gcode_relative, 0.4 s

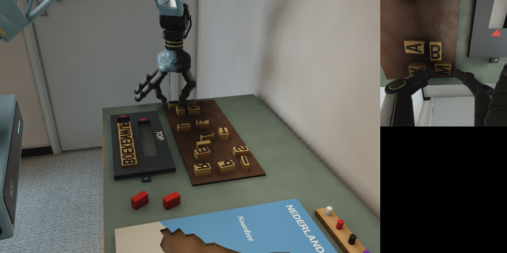R 625 500 46, -3 1 -100, -98 20 3, 44, tips 0 -35 176, 30 125 157, 0 33 178, -30 125 157. Camera 285 -516 536, 32 81 -50, 93 -37 1

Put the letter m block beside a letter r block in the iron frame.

G91 G1 X-0.1 Y-0.7 Z-11.6 A0.0 B0.4 C0.2 S43.5
